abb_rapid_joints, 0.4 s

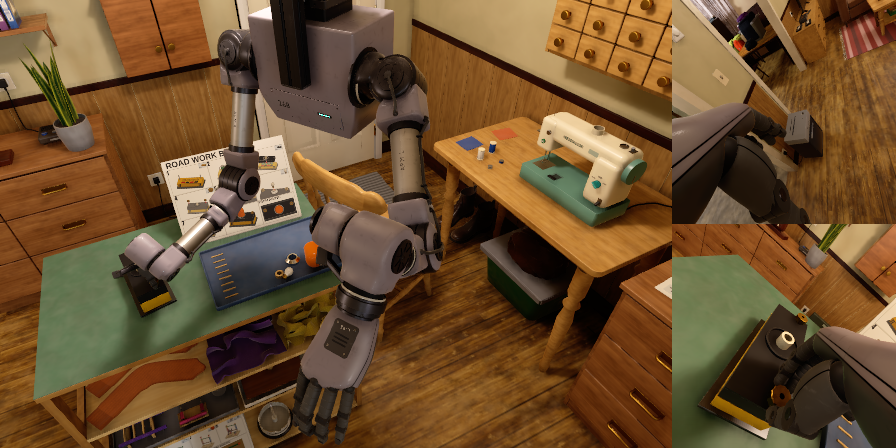R joints 15 -4 66 -37 -99 116, 439 -346 100, 0 0 -100, -41 -91 0, 23, tips 15 27 125, 22 65 126, 5 65 125, -12 43 56, -28 40 51. L joints 41 28 99 29 -102 4, 592 425 470, 0 0 -100, -100 0 0, 96, tips 15 12 123, 26 -105 124, 5 -106 125, -16 -106 122, -40 -102 103. Torso joints 735. Base. Camera 840 642 1050, -61 -46 -65, -57 82 -5
T_ROB_R: MoveAbsJ [15.4,-3.6,66.4,-36.7,-98.5,115.8], vmax, fine, tool0;
T_ROB_R: g_MoveTo 22.9;
T_ROB_R: Set_thumb [15.2,26.7,124.6];
T_ROB_R: Set_index [22.0,64.7,125.5];
T_ROB_R: Set_middle [5.0,64.5,125.5];
T_ROB_R: Set_ring [-11.8,43.4,55.6];
T_ROB_R: Set_little [-27.8,40.3,50.7];
T_ROB_L: MoveAbsJ [40.7,28.4,99.3,29.0,-101.8,4.5], vmax, fine, tool0;
T_ROB_L: g_MoveTo 96.0;
T_ROB_L: Set_thumb [15.0,12.0,123.1];
T_ROB_L: Set_index [25.9,-105.4,124.4];
T_ROB_L: Set_middle [5.0,-106.2,125.3];
T_ROB_L: Set_ring [-16.1,-106.3,121.7];
T_ROB_L: Set_little [-39.7,-102.0,103.2];
Set_torso [734.7];
Set_base [0.0,0.0,0.0];

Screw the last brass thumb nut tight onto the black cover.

T_ROB_R: MoveAbsJ [2.0,-3.1,83.2,-39.2,-75.1,77.7], vmax, fine, tool0;
T_ROB_R: g_MoveTo 36.7;
T_ROB_R: Set_thumb [14.7,18.5,124.6];
T_ROB_R: Set_index [23.1,73.1,125.6];
T_ROB_R: Set_middle [5.0,73.0,125.5];
T_ROB_R: Set_ring [-11.8,41.4,59.6];
T_ROB_R: Set_little [-27.8,39.3,54.7];
